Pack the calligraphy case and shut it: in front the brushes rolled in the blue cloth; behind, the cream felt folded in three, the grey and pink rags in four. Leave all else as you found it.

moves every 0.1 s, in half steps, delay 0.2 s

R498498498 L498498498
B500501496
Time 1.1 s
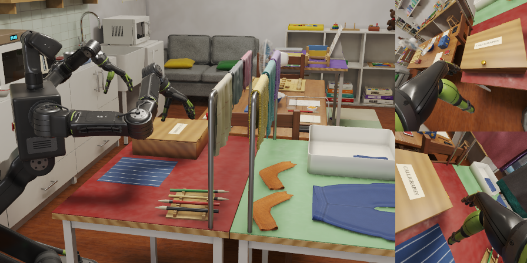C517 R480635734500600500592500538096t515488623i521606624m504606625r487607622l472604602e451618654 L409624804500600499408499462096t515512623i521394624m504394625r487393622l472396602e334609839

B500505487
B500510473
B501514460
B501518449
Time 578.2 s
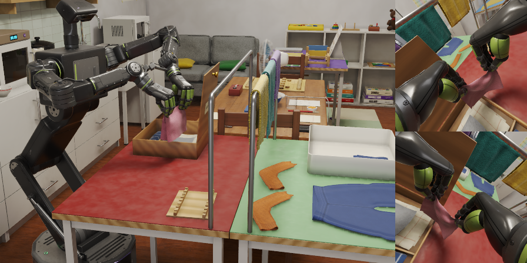C517 R474629741517597516597486482000t516533624i522546624m504544624r488547622l473549610e384600688 L483631761498597476427515567000t515468624i520453624m504455625r488453622l473451610e461567863

B480505563
B483505553
B487504541
B492502527
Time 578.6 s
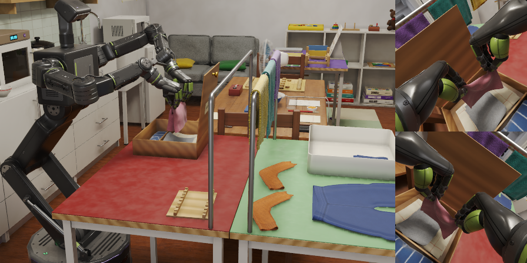C517 R477629771514597519599486500000t516533624i522546624m504544624r488547622l473549610e399600702 L482631792503597476416515552000t515468624i520453624m504455625r488453622l473451610e442567888

B497501512
hold
hold
hold
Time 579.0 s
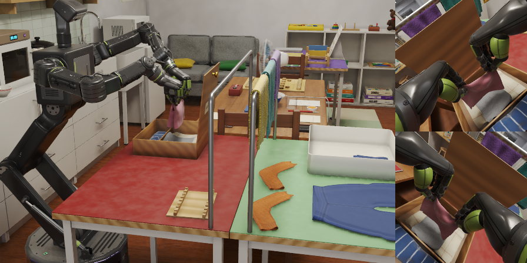C517 R478630779513597519599486505000t516533624i522546624m504544624r488547622l473549610e403600706 L482631800504597477413515547000t515468624i520453624m504455625r488453622l473451610e436567893

hold
R496496501 L496496501
hold
hold
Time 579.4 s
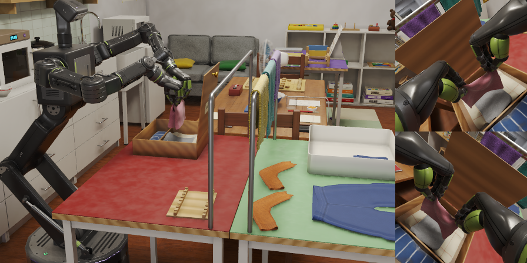C517 R478630778513597519599486505000t516533624i522546624m504544624r488547622l473549610e402600705 L481631800504597477413515547000t515468624i520453624m504455625r488453622l473451610e436567893

hold
hold
hold
hold
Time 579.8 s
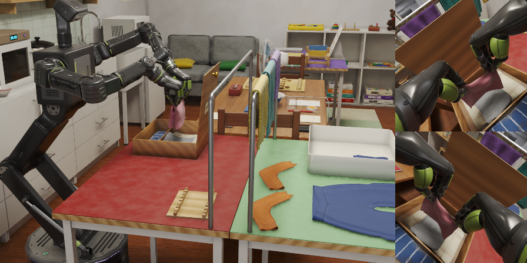C517 R478630778513597520599486505000t516533624i522546624m504544624r488547622l473549610e402600705 L482631799504597477413515547000t515468624i520453624m504455625r488453622l473451610e436567893

hold
hold
hold
hold
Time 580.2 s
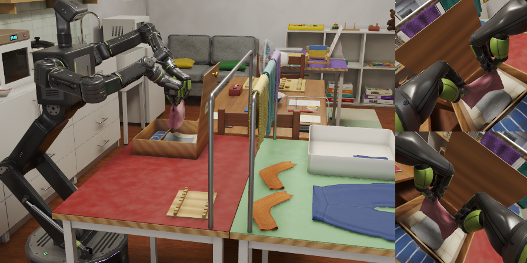C517 R478630778513597520599486505000t516533624i522546624m504544624r488547622l473549610e402600705 L482631799504597477413515547000t515468624i520453624m504455625r488453622l473451610e436567893

hold
hold
hold
R502502498499500496500 L502504498499500496500
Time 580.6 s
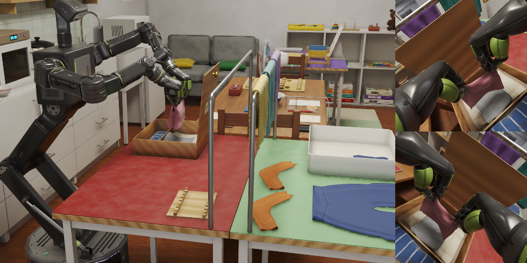C517 R478630778513597520599486505000t516533624i522546624m504544624r488547622l473549610e402600705 L482631799504597477413515547000t515468624i520453624m504455625r488453622l473451610e436567893

R509508495499500494500 L511508496499500494500
R517516493498500489500 L517514495498500489500
R524520492496500485500 L524518492496500485500
R524524490497500483500 L526522490495500483500
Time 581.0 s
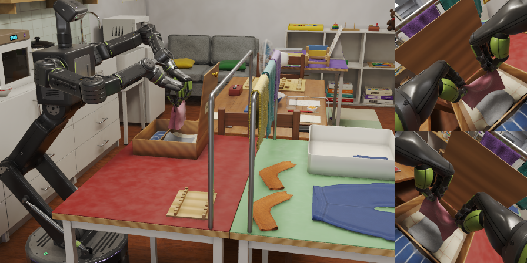C517 R481632777519597518598480505000t516533624i522546624m504544624r488547622l473549610e402601705 L485634798510597476414520547000t515468624i520453624m504455625r488453622l473451610e437570892

R526522490497502481500 L528522490495502483500
R528524488495502481500 L528524490495502481500
R528524490495500481500 L528524490497500481500
R524522490497500483500 L526522492497500483500
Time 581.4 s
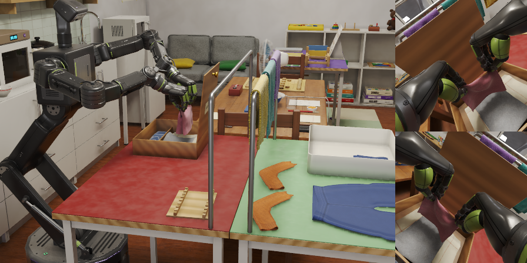C517 R488638775532594515594467506000t516533624i522546624m504544624r488547622l473549610e402606706 L492639796522594472418533547000t515468624i520453624m504455624r488453622l473451610e440578891

R520518491496500487500 L522516491496500485500
R513512494498500489500 L515512494498500489500
R509506497499500494500 L509506497497500493500
R503502496499500496500
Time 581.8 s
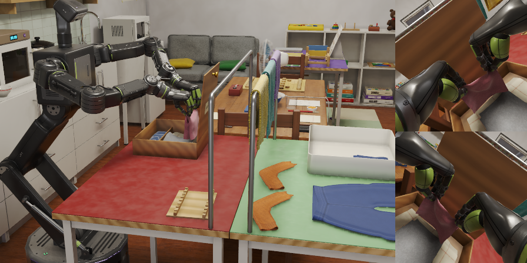C517 R492641773539591513591460506000t516533624i522545624m504544624r488547622l473549610e401611706 L496643794529591471421540547000t515468624i520453624m504455624r488453622l473451610e441586890

hold
hold
hold
R498498500
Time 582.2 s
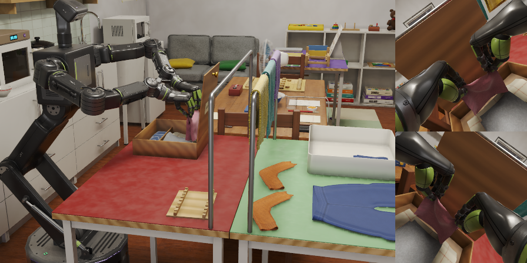C517 R493642773541590513591458507000t516533624i522546624m504544624r488547622l473549610e401612706 L497643794530590470422542546000t515468624i520453624m504455624r488453622l473451610e442587890

hold
hold
hold
hold
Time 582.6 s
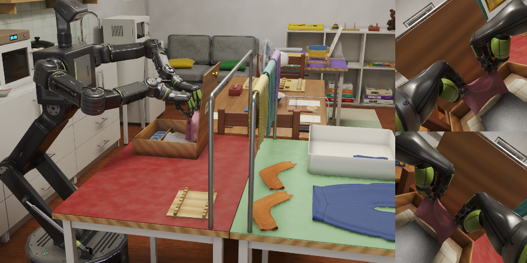C517 R493642773541590513591458507000t516533624i522546624m504544624r488547622l473549610e401612706 L497643794530590470422542546000t515468624i520453624m504455624r488453622l473451610e442587890

hold
hold
hold
hold
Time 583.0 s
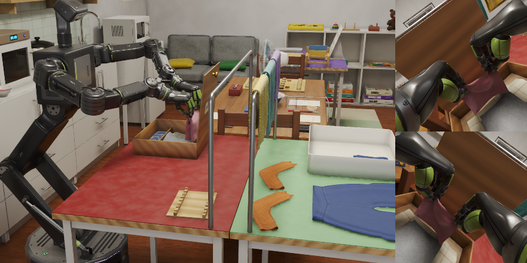C517 R493642773541590513591458507000t516533624i522546624m504544624r488547622l473549610e401612706 L497643794530590470422542546000t515468624i520453624m504455624r488453622l473451610e442587890

R496500501 L496502501
R492504501 L493506503
R489510502502502500500 L491510503
R488516500 L489514502500498500500
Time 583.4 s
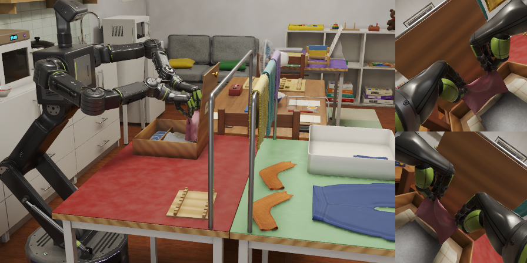C517 R492643773541590513591458506000t516533624i522546624m504544624r488547622l473549610e401612706 L496644794530590470422542546000t515468624i520453624m504455624r488453622l473451610e441588891

R488518502500500502500 L488520502e503510494
R489520502500500502500 L489522502502500502500
R491522503502500502500 L491522503
R488528502501500504500 L489526502501500504500
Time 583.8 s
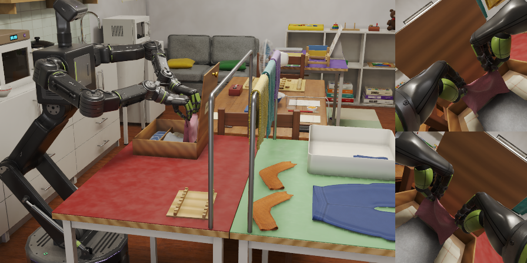C517 R491646774540591513591459505000t516533624i522546624m504544624r488547622l473549610e399614706 L495648795530591470421541546000t515468624i520453624m504455624r488453622l473451610e442589890

R481520503501500508500 L481518505503500509500
R471516505502500512500 L472516508504500513500
R462516508504500515500 L464518508504500513500
R458520509504500515500 L458520509504500513500
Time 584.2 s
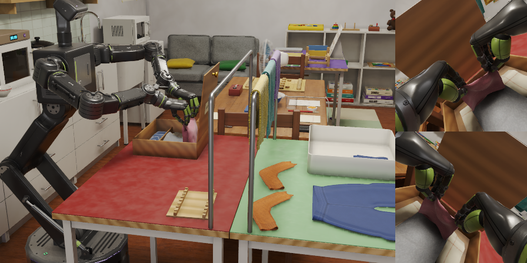C517 R487652775534593514593465505000t516533624i522546624m504544624r488547622l473549610e399615706 L491653796524593472419535547000t515468624i520453624m504455624r488453622l473451610e442591891

R456528511504500515500 L456530511504500515500e497498504
R458536511504500515500 L458538511503500517500
R462538508504500515500 L460540508504500515500
R468532507502500511500 L468532507502500511500
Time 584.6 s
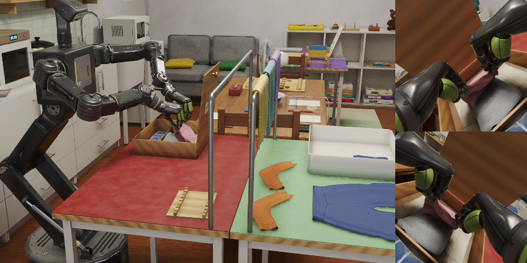C517 R477659777524596517597475504000t516533624i522546624m504544624r488547622l473549610e397619704 L481661798514596475415525547000t515468624i520453624m504455625r488453622l473451610e441591892

R470536507502498511500 L472534508502500511500
R475530506503498509500 L477530506503500509500
R481522503501500506500 L481524505503500507500
R485516504501500504500 L485518504501500504500
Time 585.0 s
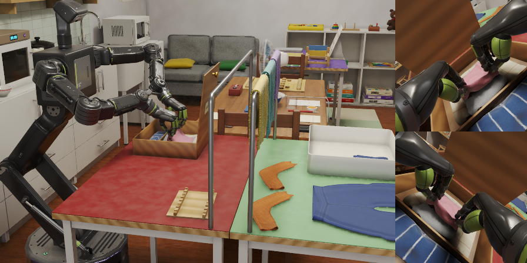C517 R471666778516597519598483504000t516533624i522546624m504544624r488547622l473549610e395621704 L475668799506597476414517547000t515468624i520453624m504455625r488453622l473451610e441594892

R491510503501500504500 L492510501
R496506501 L496506501500500502500
hold
hold
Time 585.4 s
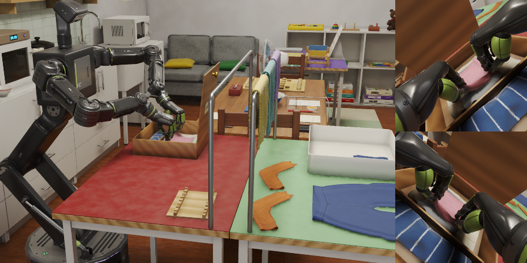C517 R469670779513597520599486504000t516533624i522546624m504544624r488547622l473549610e395622704 L473671800504597477413515547000t515468624i520453624m504455625r488453622l473451610e441596892

R498498500
hold
R496498499i498493497m500499499
R494498501t501510497i499498499m500503500r500504500l499504500 L494498501500502500500t501490497i501503498m500499499r500497500l499497500
R489498502500498502500t500505499i500506501m500510501r500508500l498511501 L492498501t500495500i501494501m500491501r500492500l499493500
R491498503499498504500t500499500i500515502m500516501r500512500l500514500 L492498501501502504500t500499500i501484502m500485501r500489500l500490500
